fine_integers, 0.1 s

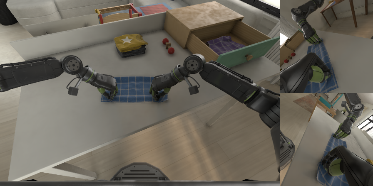R 444 -87 866, 0 3 -100, -1 100 3, 0, tips 16 47 121, 23 56 125, 4 54 125, -13 50 121, -28 52 109. L 444 136 867, 0 -2 -100, -8 100 -2, 0, tips 13 -37 125, 18 -51 125, 4 -48 126, -12 -47 122, -27 -49 109. Base. Head 0 54. Camera 96 0 1378, 59 0 -81, 0 -100 0
44402,-8711,86582,-190,31381,468,0,1567,4677,12116,2305,5580,12544,405,5351,12467,-1261,4972,12149,-2800,5192,10933,44354,13645,86713,1187,-31366,272,0,1288,-3749,12546,1792,-5070,12547,390,-4829,12614,-1222,-4710,12165,-2711,-4855,10944,0,0,0,-5,9415

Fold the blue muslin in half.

44398,-8784,86481,-184,31387,460,0,1828,6466,11207,2019,3995,11862,431,4761,12141,-1260,5036,12147,-2795,5256,10932,44348,13643,86702,1172,-31365,270,0,1902,-7186,11000,1968,-3362,11865,488,-3902,12117,-1222,-4704,12166,-2703,-4851,10944,11,2,0,0,9411
